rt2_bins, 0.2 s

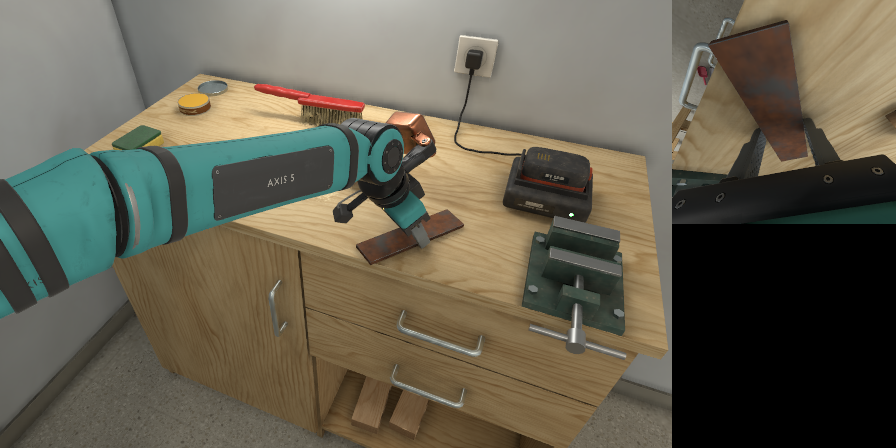R 837 327 15, 45 5 -89, -11 99 0, 49. Camera 493 -188 573, 27 70 -67, 93 -37 -1

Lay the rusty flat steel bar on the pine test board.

0 128 128 128 128 128 128 163
